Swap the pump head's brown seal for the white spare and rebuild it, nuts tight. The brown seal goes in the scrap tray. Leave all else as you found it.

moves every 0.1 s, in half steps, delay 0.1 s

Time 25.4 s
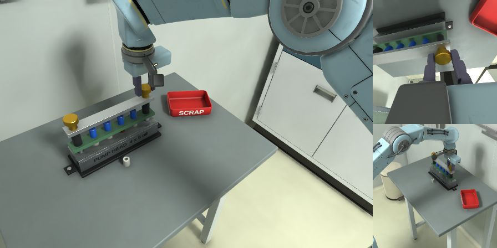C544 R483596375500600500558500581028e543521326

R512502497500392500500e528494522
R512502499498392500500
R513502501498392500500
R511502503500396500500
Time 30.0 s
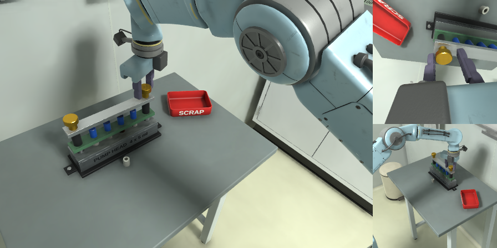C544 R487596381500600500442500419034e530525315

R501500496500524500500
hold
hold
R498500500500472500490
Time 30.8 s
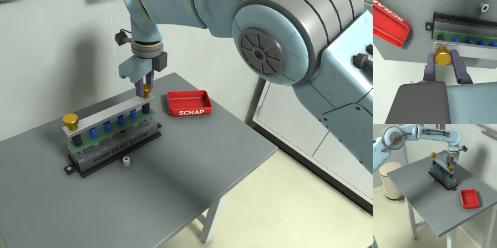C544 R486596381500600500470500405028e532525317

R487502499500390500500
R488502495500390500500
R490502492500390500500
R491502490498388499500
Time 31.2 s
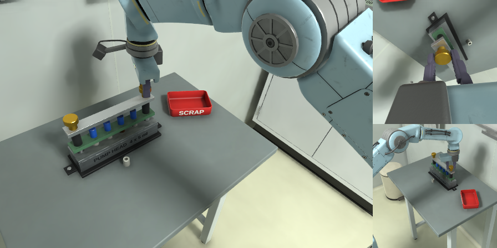C544 R483596381499600500551501414028e535525321

R493502489498390499500
R495502489500390498500
R499502488500388500500
R501502487500390498500
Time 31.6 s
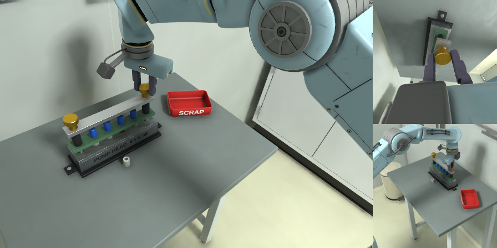C544 R481596379499600500598501480028e538524323

R503502487500390498500
R505502488500388500500
R508502490500388500500
R510502491500390498500
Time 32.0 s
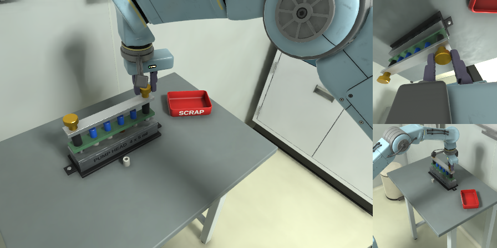C544 R482596376499600500581500559028e542521325

R511502493500388498500
R512502497498390500500
R512502499498394500500
R513502501500394500500e526498523
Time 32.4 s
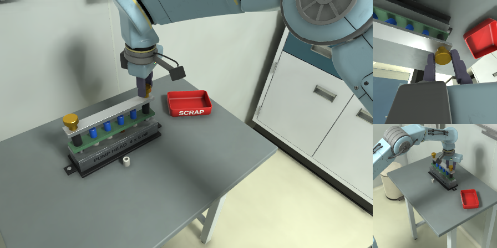C544 R484596374499600500521500598028e546520328

R511502503500394500500e527504526
R510502506498394500500e522506522
R508502506498398500500e519508520
R506500509500400500500e518512522
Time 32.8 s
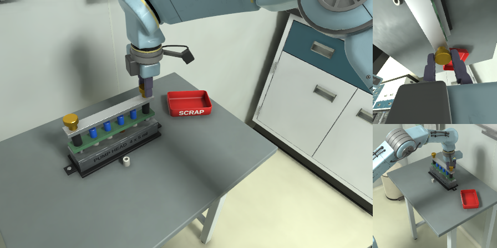C544 R487595375499600500445499584028e551520332

R504496509500402500500e513512520
R502496510500408500500e513514520
R502494508500418500500e509514518
R499494506498440500500
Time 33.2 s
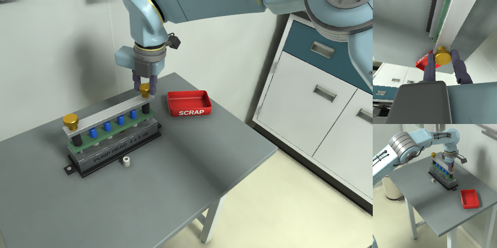C544 R488595378499600500402499518028e556523337

R499494502500470500500
R500494498500492500500
R500494498
hold
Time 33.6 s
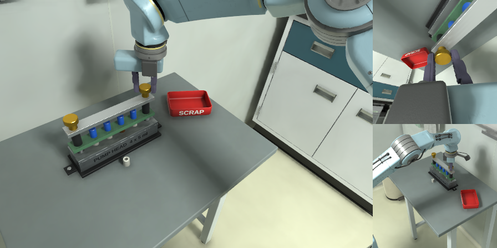C544 R488595378499600500400499498028e556524338

R500494498500500500511
hold
hold
hold
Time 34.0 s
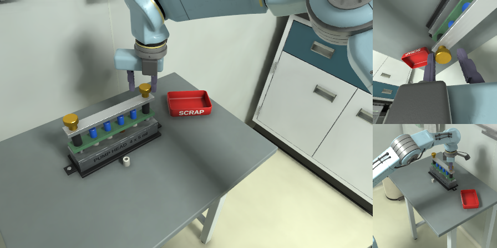C544 R488594378499600500400499497040e556524338

R500502498500510500500
R502506493500536500500
R505508488500564500500
R503506489500582500500
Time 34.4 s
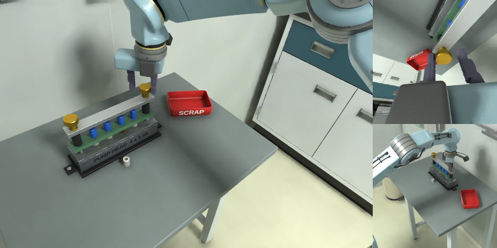C544 R489595377500600500403499523040e556522337

R497502486500592500500
R491502488500598500500e477486475
R489500488500600500500
R486498491500602500500
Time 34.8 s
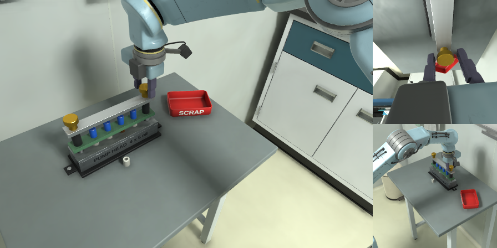C544 R488596375499600500435499576040e553520333

R486500493500604500500
R485500497500606498500
R484498500500608498500
R483500504502610500500
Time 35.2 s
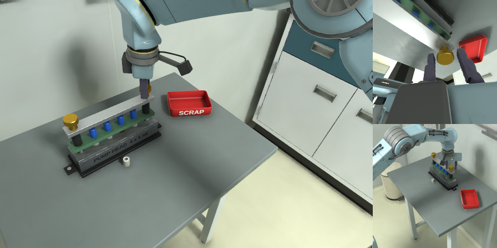C544 R484596374500600500509500600040e548519329

R483500506502612500500
R486500510500610500500
R489500513500610500500
R492500516500610500500
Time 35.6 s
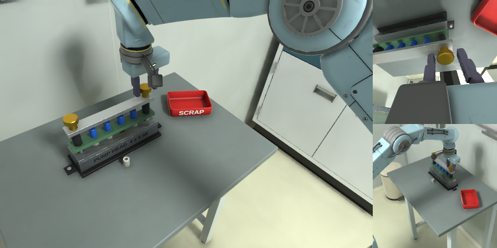C544 R481596376500600500586500552040e540522324

R494500518500612500500
R498502517500610500500
R502500516502610500500
R506500515500608500500
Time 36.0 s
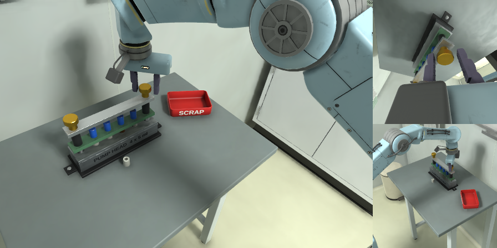C544 R480596379500600500595500470040e536526323

R508500517500608500500e496508501
R512500514500610500500
R515500511500612500500
R516500506500612500500
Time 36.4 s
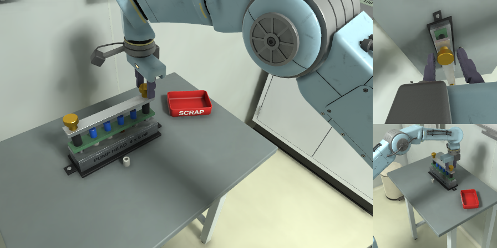C544 R483596382500600500542500409040e535527322

R517500504500610500500
R516498498500610500500
R515498494502610500482
R512500491502598500500
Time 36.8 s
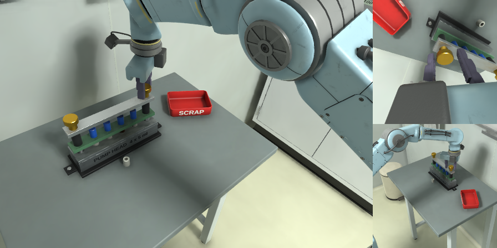C544 R486596382500600500461500408038e532525318

R508500490500578500500
R505500495500548500500
R501500498
R500500500500504500500
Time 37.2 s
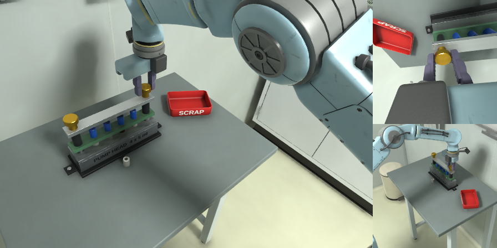C544 R487596380500600500428500430029e531524314

R500500500500500500490
hold
hold
hold
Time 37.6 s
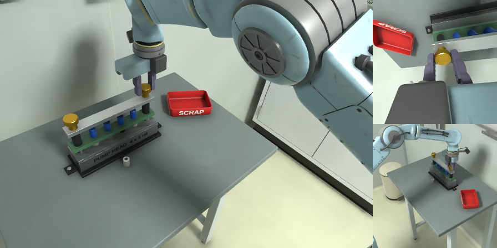C544 R487596380500600500428500430028e531524314

hold
R497500503500472500500
R495500503500440500500
R491500504500414500500
R488500503500398500500
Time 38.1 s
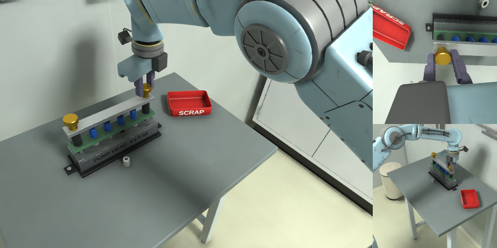C544 R486596381500600500461500408028e532524317

R488500501500392500500
R487502499498390500500
R488502495498388500500
R488502493500388500500
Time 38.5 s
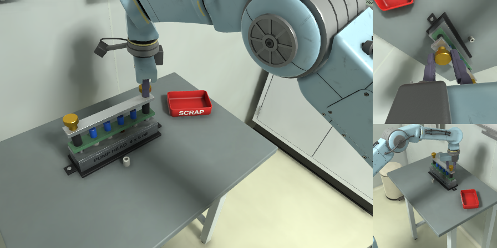C544 R483596381499600500541500409028e535525321

R491502490500390498500
R493502489498390499500
R495502487498390499500
R499502486500390498500
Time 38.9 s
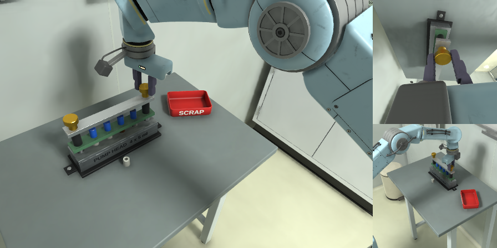C544 R481595379499600500595501470028e537525323

R501502487500390500500
R503502487500390498500
R505502488500390498500e522492515
R508502490500390500500
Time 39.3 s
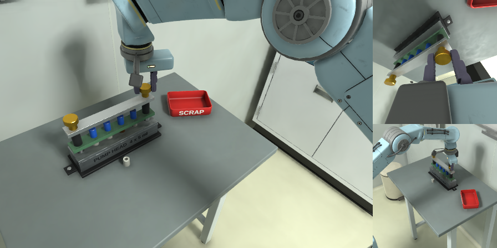C544 R482595376499600500586500551028e541522325

R510502491500390500500
R511502493500390498500
R513502495500392498500
R512502499498394500500
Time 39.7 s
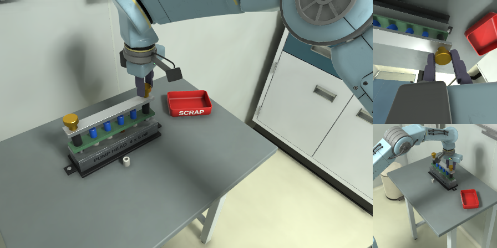C544 R484595375500600500521500598028e546520328

R513502501498394500500
R513502503500394500500
R512502505500396500500
R510500506498398499500e523512525
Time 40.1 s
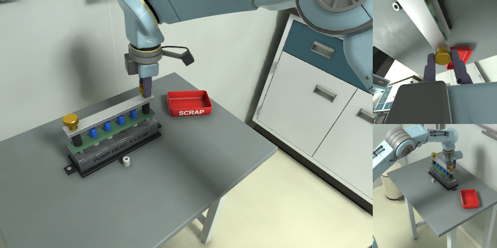C544 R487595375499600501445499583028e551520332

R506500509498400500500e521514526
R504496509498402500500e515512519
R502494510500408500500e515514519
R502494508500420500500e512514518
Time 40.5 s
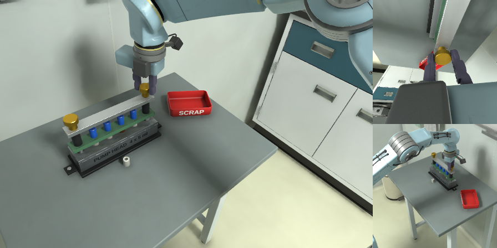C544 R488595377500600500406499533028e555522335

R499494506500440500500
R499494502500468500500
hold
R500494498
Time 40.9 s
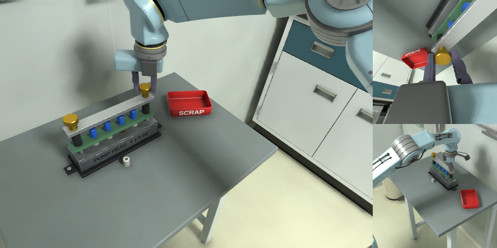C544 R488595378500600500400500497028e556524338

hold
R500494498500500500511
hold
hold
hold
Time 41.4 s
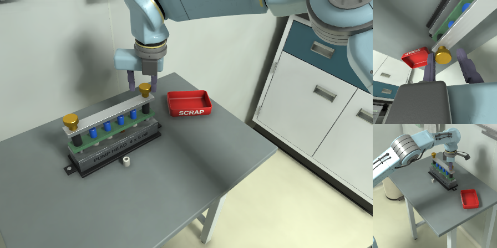C544 R488594378500600500400500497039e556524338

R500500498500512500500
R503504495500538500500
R506508490500562500500
R503506487500582500500
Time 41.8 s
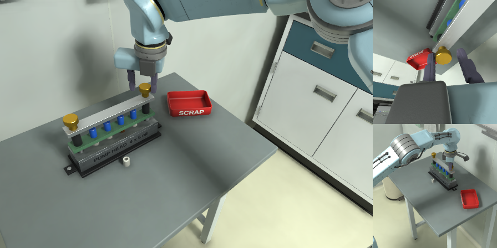C544 R489595377500600500403500522039e556522337

R497502486500594500500
R491500488500598500500e477486475
R489500490500600500500
R485498489500602500500
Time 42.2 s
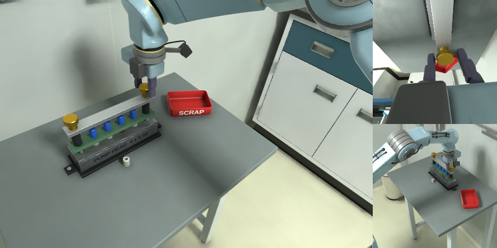C544 R488595375500600500435500576039e554520334

R486500493500604500500
R485502497502606500500
R484500500502610500500
R482500502500612500500
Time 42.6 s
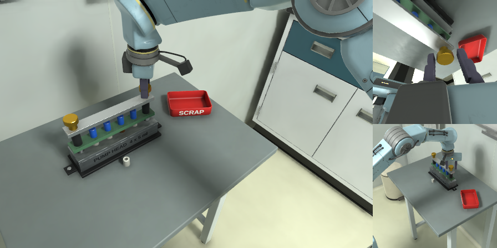C544 R484595374499600500519500598039e547519328

R483500506500612500500
R486500512500610500500
R489500513500608500500
R491500514500610500500
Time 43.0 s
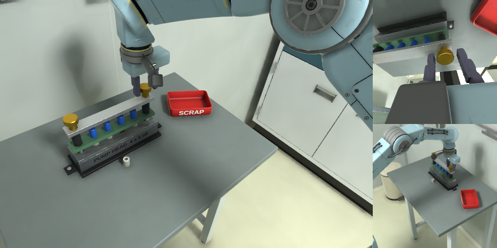C544 R481595376499600500586500552039e541522325

R494500516500612500500
R498500517500610500500
R502500518500610500500
R504500517500612500500
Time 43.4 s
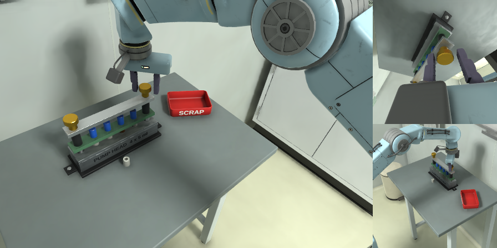C544 R480595379499600500596501471039e537526323

R508502517500610500500e494508499
R512500514500610500500e498502499
R515498511500610500500
R516500506500612500500
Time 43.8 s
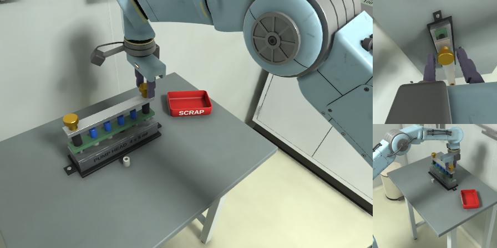C544 R483595382500600500542500409039e535527322

R517500504500612500500
R516498498500610500500
R517500494502610500482
R512500491502598500500
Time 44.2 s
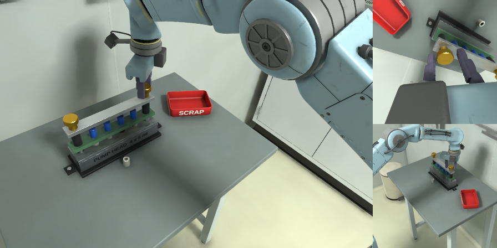C544 R486595382500600500471500404039e534525319

R508500490500580500500
R502500493500548500500
R501500498500518500500
hold
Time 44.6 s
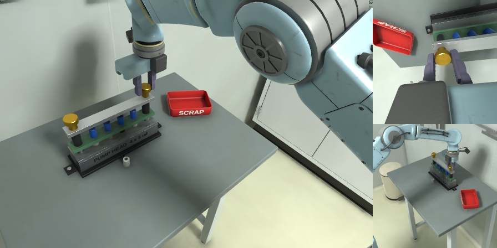C544 R487596380500600500428500430028e531524315

R500500500500500500500
R500500500500500500490
hold
hold
hold
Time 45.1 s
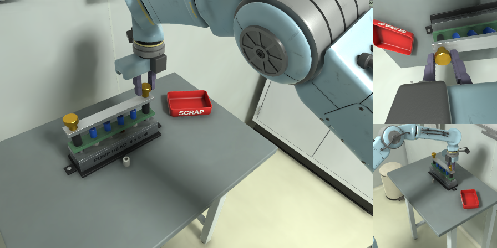C544 R487596380500600500428500430028e531524315

R497500503500472500500
R495500503500440500500
R491500504500416500500
R488500503500400500500
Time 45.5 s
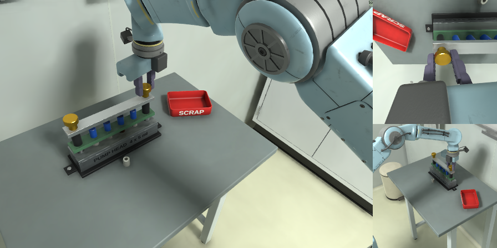C544 R486596381500600500452500412028e533524317

R488500501500392500500
R487500499498390500500
R486500495498388500500
R488500493500388500500
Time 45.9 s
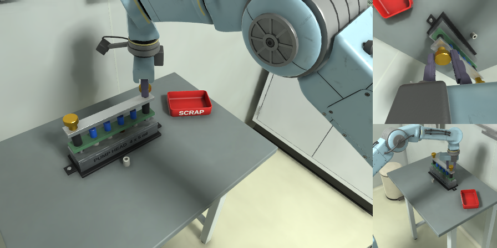C544 R484595381500600500532500405028e535525321

R489500490498390500500
R491500490498388499500
R495500487500390498500
R497500486500390500500
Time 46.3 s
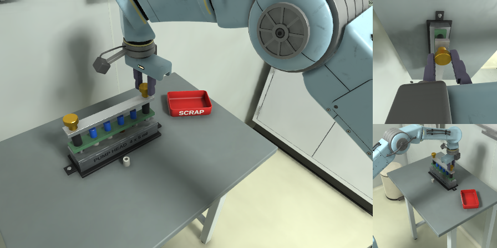C544 R482595379499600500592501460028e538524323

R501500485498388500500
R503500487500390498500e520492516
R505500488500390498500
R507500488498388500500
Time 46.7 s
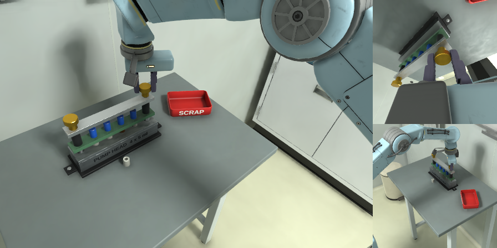C544 R482595377499600500591500541028e542522326

R510500491500388500500
R511500493500392500500
R513500495500392500500
R512500497500394500500
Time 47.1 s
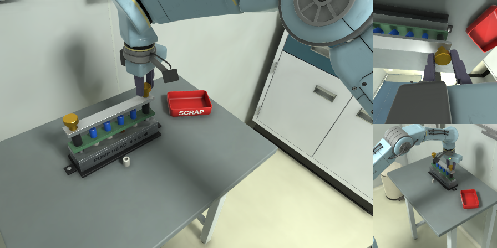C544 R484595375499600500530500595028e547520328

R513500501500394498500
R513500503500396498500
R512500505500398500500
R510500506498398500500e525510525
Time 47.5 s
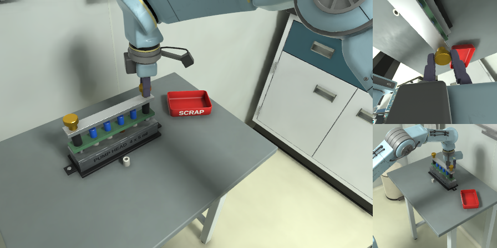C544 R486595375500600500453499588028e551520332

R508498508498400499500e521516526
R506496509498402500500
R504494509500406500500e515512519
R502494508500422500500e510514516
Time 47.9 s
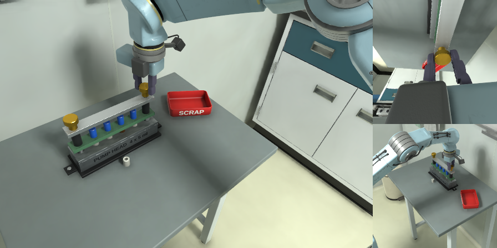C544 R488595377500600500405499532028e556523337

R499492506498442500500
R500492502498470500500
R500492500500490500500
hold
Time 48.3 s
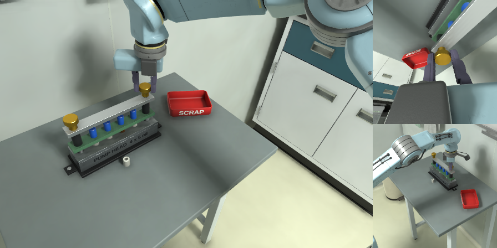C544 R488595378500600500400500497028e556524338

hold
R500492498500500500512
hold
hold
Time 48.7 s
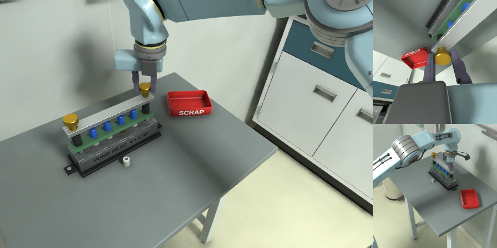C544 R488594378500600500400500497035e556524338

hold
R501504498500512500500
R505508495500538500500
R506510490500562500500
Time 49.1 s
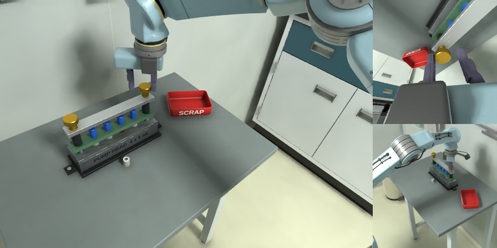C544 R488594378500600500400500504040e557523337

R501506487500582500500
R497502486500592500500
R490500486500598500500e477484475
R489500488500602500500
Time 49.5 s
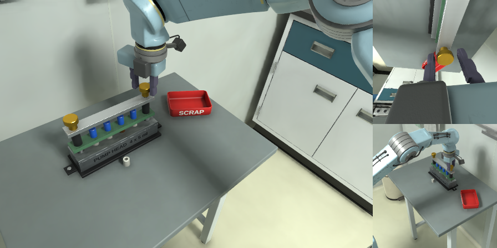C544 R488595375499600500421500562040e554520334

R486498491502604500500
R486500495501604498500
R485500496500606500500
R484500500500610500500
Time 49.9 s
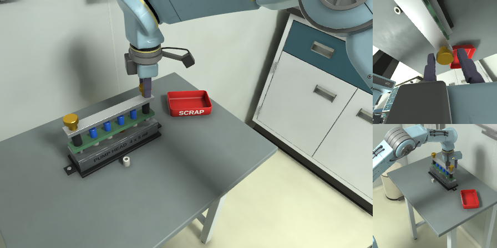C544 R485595373500600500488500599040e548519329

R483500504500612500500
R483502506500610500500
R486502510500610500500
R489500513500612500500
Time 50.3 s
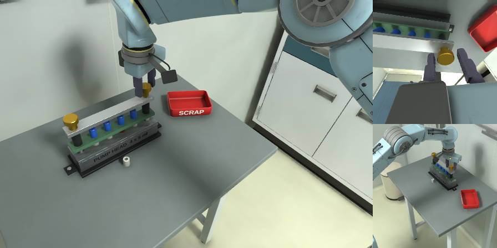C544 R482595375499600500565500576040e542522326

R491498514500612500500
R494500516500610500500
R498500519500610498500
R500500518500610498500
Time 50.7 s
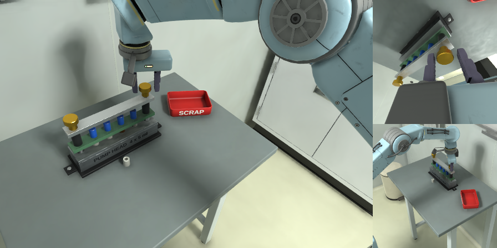C544 R480595377499600500599501511040e539524324

R506500515502610500500e494508499
R510502514502610500500e496504501
R513500513500612500500e495500495
R513500511500610502500e491498490
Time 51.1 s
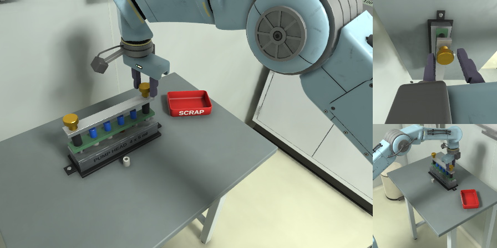C544 R482595381500600500568500427040e536527323

R516498506500610500500e493494487
R517498504500610500500
R516500500500610500500
R515500494500610500482
